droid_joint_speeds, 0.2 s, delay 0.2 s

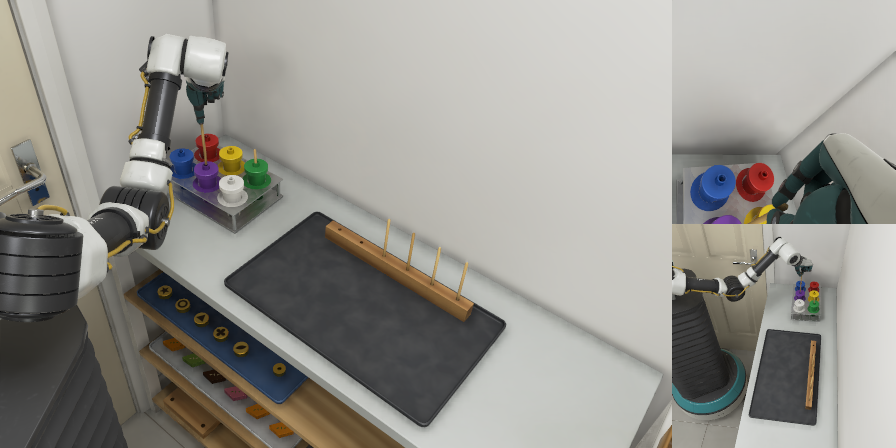R joints 53 -4 75 11 -88 -16, 665 -154 1088, 5 5 -100, 93 37 7, 0, tips 15 38 124, 16 54 125, 7 44 67, -10 41 59, -21 40 53. Torso joints 416. Base. Camera -409 -551 1815, 74 6 -67, 13 -99 5

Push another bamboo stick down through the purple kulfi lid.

[-0.01, 0.00, 0.01, 0.00, 0.00, 0.00, 1.00, 0.000, 0.000, 0.000, 0.000, 0.000, 0.000, 0.000, 0.000, 0.000, 0.000, 0.000, 0.000, 0.000, 0.000, 0.000, 0.000, 0.000, 0.000, 0.00]
